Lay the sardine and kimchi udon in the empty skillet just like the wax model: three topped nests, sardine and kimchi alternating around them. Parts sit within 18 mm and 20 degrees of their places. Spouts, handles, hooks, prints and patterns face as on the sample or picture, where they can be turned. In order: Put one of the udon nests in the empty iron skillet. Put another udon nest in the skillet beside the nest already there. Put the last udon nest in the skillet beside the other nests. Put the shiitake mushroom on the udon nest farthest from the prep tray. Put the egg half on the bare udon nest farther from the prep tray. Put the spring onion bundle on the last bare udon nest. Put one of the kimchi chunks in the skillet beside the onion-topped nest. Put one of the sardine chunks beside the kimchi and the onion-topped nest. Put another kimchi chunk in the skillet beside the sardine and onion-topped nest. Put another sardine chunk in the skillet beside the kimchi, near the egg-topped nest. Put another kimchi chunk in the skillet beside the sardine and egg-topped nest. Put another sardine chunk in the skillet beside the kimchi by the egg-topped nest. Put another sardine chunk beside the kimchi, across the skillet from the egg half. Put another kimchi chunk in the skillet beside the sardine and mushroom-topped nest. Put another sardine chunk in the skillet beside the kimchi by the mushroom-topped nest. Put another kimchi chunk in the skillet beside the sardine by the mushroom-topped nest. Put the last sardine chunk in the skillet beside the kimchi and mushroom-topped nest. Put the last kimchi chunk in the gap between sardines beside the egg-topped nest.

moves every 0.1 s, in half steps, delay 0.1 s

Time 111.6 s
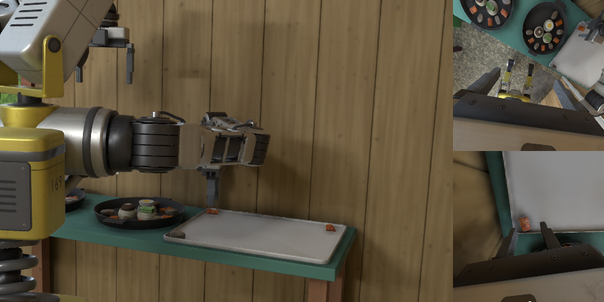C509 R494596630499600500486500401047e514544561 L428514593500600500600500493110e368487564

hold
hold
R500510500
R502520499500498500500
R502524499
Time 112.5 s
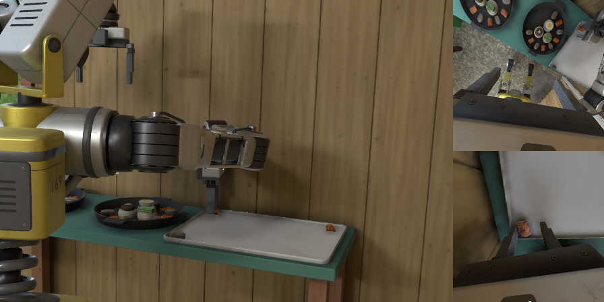C509 R494601630499600500486500401047e514546561 L428514593500600500600500493110e368487564

hold
hold
R500500500500500500492
hold
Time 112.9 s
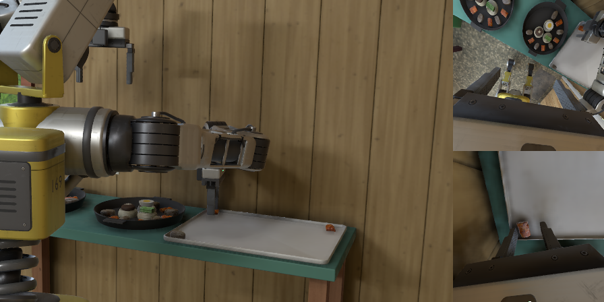C509 R494602630499600500486500401047e514547561 L428514593500600500600500493110e368487564

hold
hold
R500500500500500500492
hold
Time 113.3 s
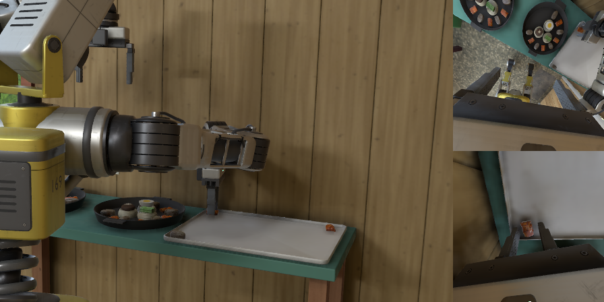C509 R494602630499600500486500401031e514547561 L428514593500600500600500493110e368487564

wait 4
R500504500500500500497
R500508500500500500496
R500506500500500500497
hold
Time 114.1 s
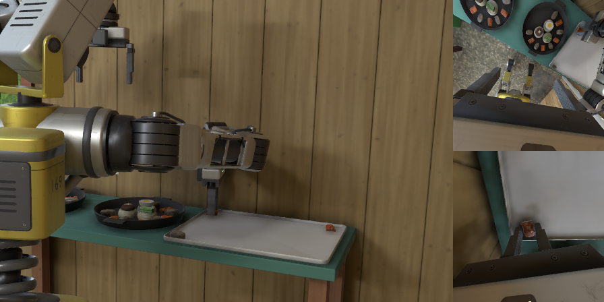C509 R494602630499600500486500401027e514547561 L428514593500600500600500493110e368487564

R500502500500500500497
hold
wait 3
R500490500
R498474501
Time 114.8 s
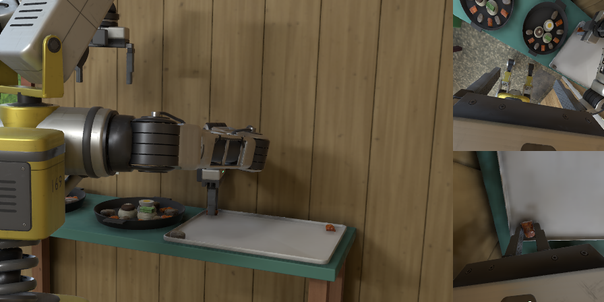C509 R494602630499600500486500401024e514547561 L428514593500600500600500493110e368487564

R485448501
R468434499500504500500
R435444498500506500500
R407464495500508500500
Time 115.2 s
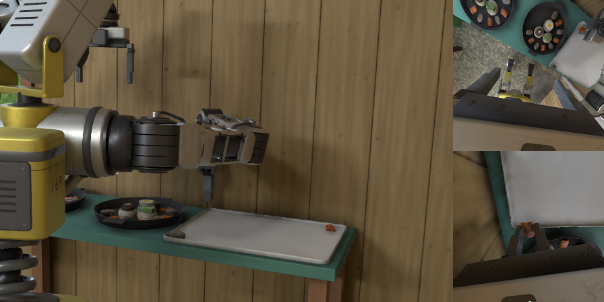C509 R490592630499600500484500401024e514543562 L428514593500600500600500493110e368487564

R392484494499510498500
R388494496500510500500
R388500496498510501500
R390502495498510501500
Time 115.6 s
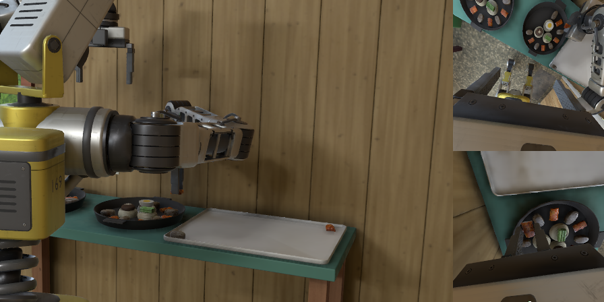C509 R467588629500600500478500402024e506542567 L428514593500600500600500493110e368487564

R390502495500510500500
R390502495500510500500
R390506495501510502500
R394514496501510502500
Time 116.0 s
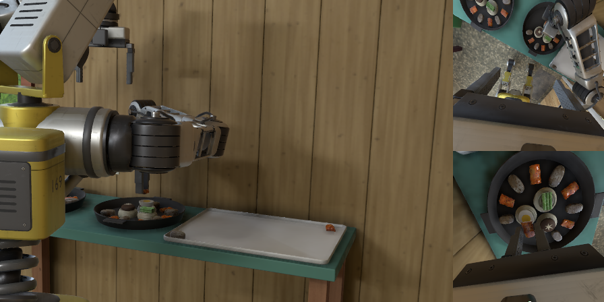C509 R443589628500600499471499404024e491542573 L428514593500600500600500493110e368487564

R414536497500508500500
R438556499500506500500
R468556501
R491542499
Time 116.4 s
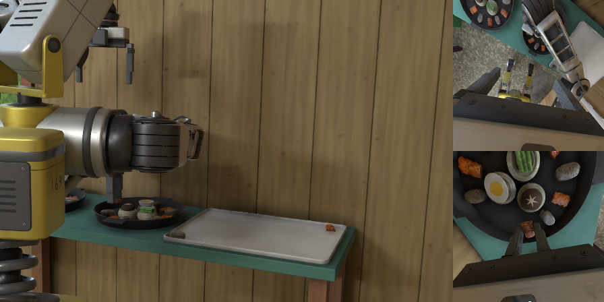C509 R427597627500600499465499406024e477545575 L428514593500600500600500493110e368487564

R500526500
R500516500500500500507
hold
hold
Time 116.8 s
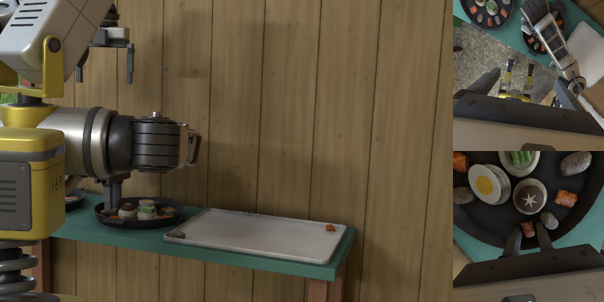C509 R426603627500600499465499406031e476548575 L428514593500600500600500493110e368487564

hold
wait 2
R500488500
R504474499
R511452490
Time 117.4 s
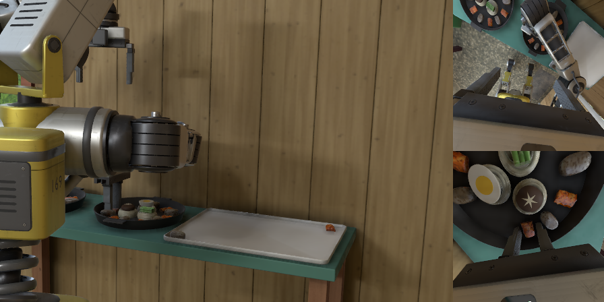C509 R426602627500600499465499406031e476548575 L428514593500600500600500493110e368487564

R521438475500502500503
R543446453500504500500
R562468431500504500500
R573486420500504500500
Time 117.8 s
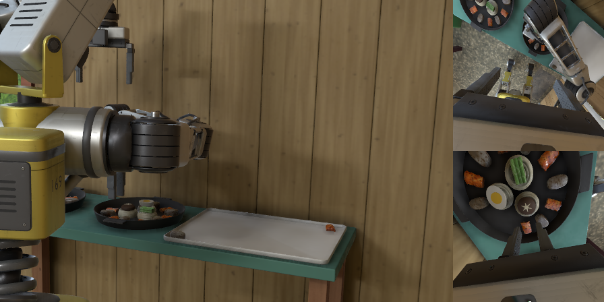C509 R433590620500600500464500407031e491544573 L428514593500600500600500493110e368487564

R575496418500506500500
R574502416498506501500e593518452
R574504416497504499500
R574502416497504499500
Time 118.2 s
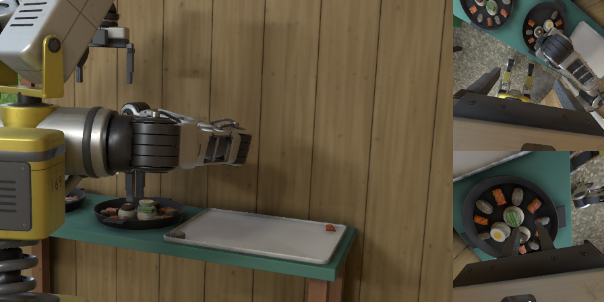C509 R449589603499600501460501408034e511547563 L428514593500600500600500493110e368487564

R574502416498506501500
R574502416498506501500
R574504416
R568508424497504499500
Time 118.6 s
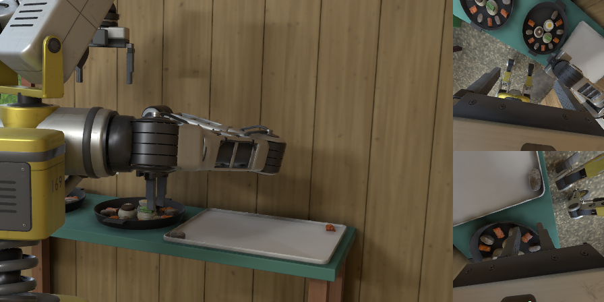C509 R464589585499600501457501410034e528547547 L428514593500600500600500493110e368487564

R557516435498504501500
R534526460
R515530484
R503524497
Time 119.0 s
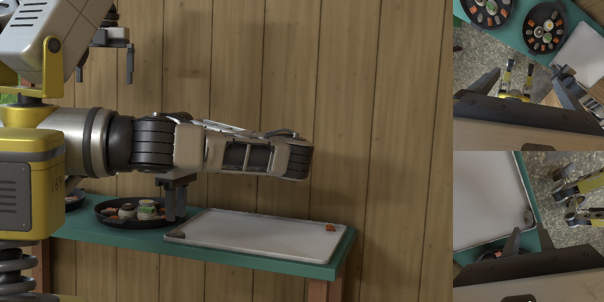C509 R474592574499600501455500411034e535546536 L428514593500600500600500493110e368487564

R500516500
R500508500
hold
hold
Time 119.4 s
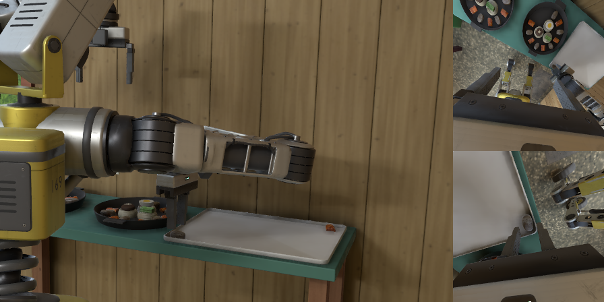C509 R474596574499600500455500411034e536548535 L428514593500600500600500493110e368487564

R500508500500498500500
R500518500500494500497
R500522500499494498500
R500520500500496500500
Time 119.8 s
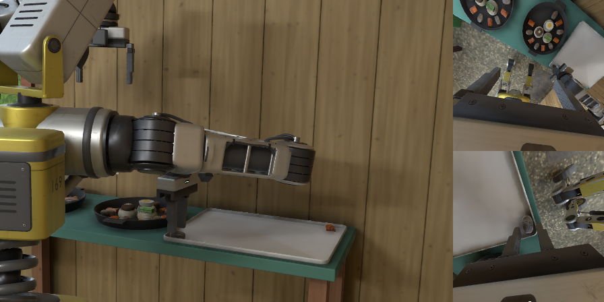C509 R475598574499600500458500409031e536548535 L428514593500600500600500493110e368487564

R498516501500498500497
R500510500
R500504500500500500497
hold
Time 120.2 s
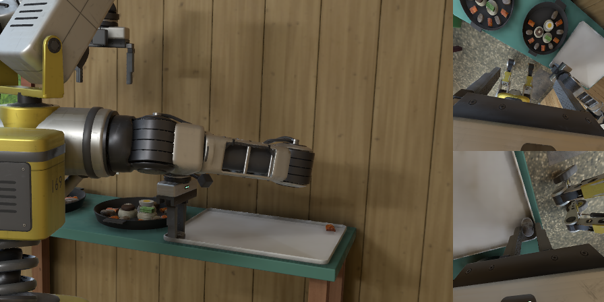C509 R474601574500600500459500409025e535550535 L428514593500600500600500493110e368487564

R500500500500500500497
hold
R500500500500500500497
hold
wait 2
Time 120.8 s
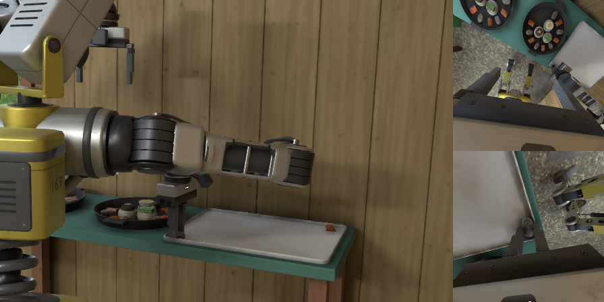C509 R474601574500600500459500409021e535550535 L428514593500600500600500493110e368487564

hold
R500488500
R498474501
R493452509500502500500
R483440523500506500500
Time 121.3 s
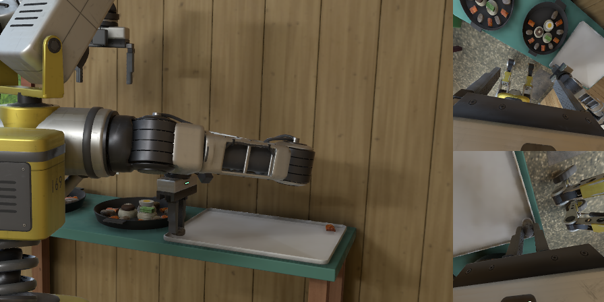C509 R474597574500600500459500409021e535549535 L428514593500600500600500493110e368487564

R467446550500512500500
R452464575500516500500
R442482587500518500500
R441494589500518500500
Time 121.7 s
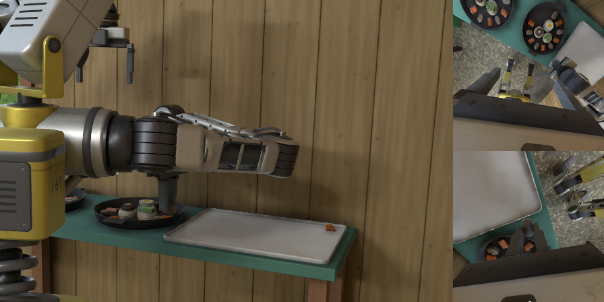C509 R466587586499600500450499413021e528547547 L428514593500600500600500493110e368487564

R441500589500518500500
R441502589502518499500
R439502590502518499500
R439502590502516499500
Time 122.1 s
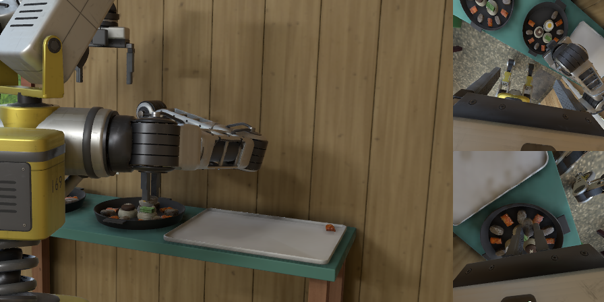C509 R454587605500600499439499421021e513547562 L428514593500600500600500493110e368487564

R441500591503516501500
R441502591503518501500
R443508589502518499500
R445518584502516499500
